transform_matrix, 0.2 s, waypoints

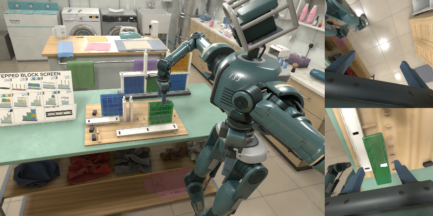R 266 -385 184, 0 0 -100, 3 -100 0, 72. L 238 302 373, 0 -1 -100, 57 82 -1, 110. Base. Camera 588 738 855, -24 -81 -53, -97 24 7
right matrix: 1.000 0.028 -0.003 0.266 0.028 -1.000 -0.001 -0.385 -0.003 0.001 -1.000 0.184; gripper: 0.072
left matrix: -0.824 0.567 -0.001 0.238 0.567 0.824 -0.006 0.302 -0.003 -0.006 -1.000 0.373; gripper: 0.110
base: 0.000 0.000 0.000

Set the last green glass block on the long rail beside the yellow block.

right matrix: 0.999 0.037 -0.002 0.266 0.037 -0.999 -0.002 -0.385 -0.003 0.002 -1.000 0.169
